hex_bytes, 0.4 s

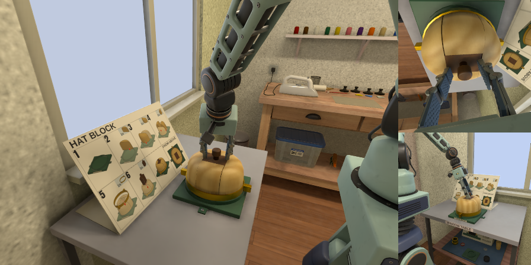R 62 347 579, 5 91 41, -99 0 12, 59. Base. Camera 496, 1 43 90, 100 -2 0

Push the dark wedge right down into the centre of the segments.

7FE800765800800800929800800800
